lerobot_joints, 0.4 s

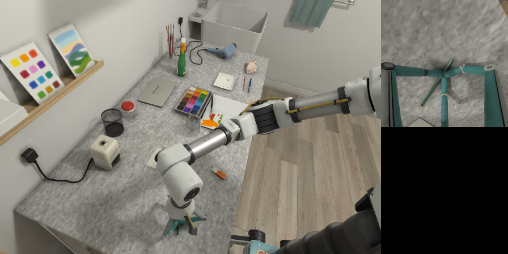R joints 46 13 -62 78 -135 92 -140, 490 46 -21, 0 0 -100, 98 21 0, 3, tips 0 -11 167, 5 4 167, -6 4 167. Torso joints 401. Camera 449 303 749, 12 -68 -73, -96 -27 10
{"j1.pos": 46.0, "j2.pos": 13.2, "j3.pos": -62.2, "j4.pos": 77.6, "j5.pos": -135.5, "j6.pos": 91.9, "j7.pos": -139.6, "grip.pos": 2, "thumb_x.pos": 0.0, "thumb_y.pos": -11.2, "thumb_z.pos": 166.5, "index_x.pos": 5.3, "index_y.pos": 3.8, "index_z.pos": 167.0, "middle_x.pos": -5.6, "middle_y.pos": 3.6, "middle_z.pos": 166.9, "t1.pos": 401.2}

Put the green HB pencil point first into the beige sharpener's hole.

{"j1.pos": 47.2, "j2.pos": 13.7, "j3.pos": -62.0, "j4.pos": 79.6, "j5.pos": -134.3, "j6.pos": 93.9, "j7.pos": -138.6, "grip.pos": 0, "thumb_x.pos": 0.0, "thumb_y.pos": -7.8, "thumb_z.pos": 164.5, "index_x.pos": 1.3, "index_y.pos": 0.6, "index_z.pos": 164.3, "middle_x.pos": -1.7, "middle_y.pos": 0.5, "middle_z.pos": 164.1, "t1.pos": 401.2}
